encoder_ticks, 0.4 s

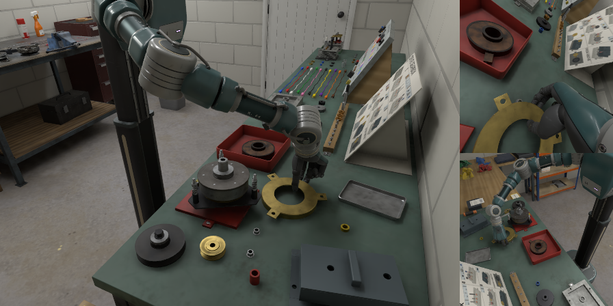R joints 71 34 -100 62 112 -51 -61, 588 -141 21, -8 -18 -98, 19 96 -19, 29, tips 15 24 124, 24 68 125, 6 68 125, -10 40 66, -21 39 59. Torso joints 827. Base. Camera 713 -849 534, -37 78 -51, 91 42 -2
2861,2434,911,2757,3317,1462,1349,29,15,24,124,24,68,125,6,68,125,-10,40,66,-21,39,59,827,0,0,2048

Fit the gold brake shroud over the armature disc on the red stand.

2871,2434,903,2770,3304,1465,1368,11,18,57,113,22,53,121,5,52,119,-10,40,60,-20,40,54,827,0,0,2048
